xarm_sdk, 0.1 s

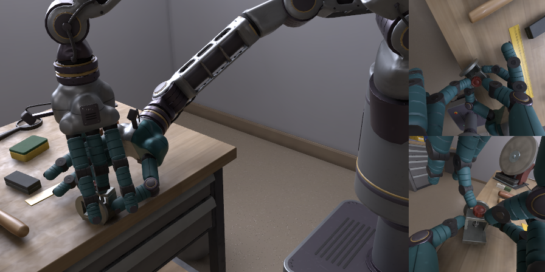R 446 829 838, -25 90 -34, 92 33 19, 56, tips 0 -44 223, 37 124 232, 0 40 224, -37 124 232. L 446 829 897, -1 1 -100, 92 -39 -1, 31, tips 0 30 232, 37 -151 218, 0 -30 234, -37 -149 220. Camera -296 1253 1423, 61 -64 -47, -74 -67 -5
right.set_servo_cartesian([445.5, 828.6, 838.4, 150.9, -66.9, 136.8])
right.set_gripper_position(234)
right.move_thumb(0.0, -44.4, 223.2)
right.move_index(36.8, 124.1, 232.3)
right.move_middle(0.0, 39.5, 223.8)
right.move_ring(-36.8, 124.1, 232.3)
left.set_servo_cartesian([445.8, 828.5, 896.9, -179.4, -0.1, 66.8])
left.set_gripper_position(130)
left.move_thumb(0.0, 29.5, 231.6)
left.move_index(36.8, -150.9, 218.0)
left.move_middle(0.0, -29.5, 234.5)
left.move_ring(-36.8, -148.6, 219.7)

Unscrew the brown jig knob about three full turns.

right.set_servo_cartesian([445.3, 829.2, 838.1, 150.2, -66.7, 137.5])
right.set_gripper_position(171)
right.move_thumb(0.0, -36.0, 221.0)
right.move_index(36.9, 125.1, 232.3)
right.move_middle(0.0, 24.0, 218.6)
right.move_ring(-36.9, 125.1, 232.3)
left.set_servo_cartesian([445.3, 828.4, 897.1, -180.0, 0.2, 64.0])
left.set_gripper_position(53)
left.move_thumb(0.0, 23.0, 229.6)
left.move_index(36.9, -156.8, 212.5)
left.move_middle(0.0, -17.9, 230.9)
left.move_ring(-36.9, -156.7, 213.1)
